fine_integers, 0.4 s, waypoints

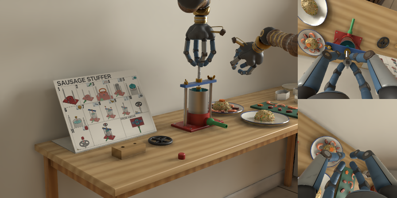R 582 -500 248, 70 -37 -61, -41 -91 8, 28, tips 0 -24 179, 24 0 179, 0 24 179, -23 0 179. L 625 -202 296, 0 0 -100, -77 64 0, 28, tips 0 23 177, 24 0 177, 1 -24 178, -24 0 177. Base. Camera -421 1427 591, 62 -75 -24, -77 -64 0
58241,-49988,24776,25603,-5031,12348,2789,0,-2355,17873,2352,41,17888,-23,2395,17870,-2334,36,17860,62509,-20201,29596,13394,-28392,-19,2778,0,2302,17741,2368,34,17748,58,-2436,17756,-2362,38,17718,0,0,0

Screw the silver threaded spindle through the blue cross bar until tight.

58248,-49999,24771,25591,-5023,12353,2758,0,-2334,17880,2356,42,17884,-21,2402,17866,-2341,36,17857,62488,-20235,29560,23772,-20453,-51,2714,0,2270,17717,2264,21,17794,47,-2361,17751,-2311,43,17713,7,-12,-1
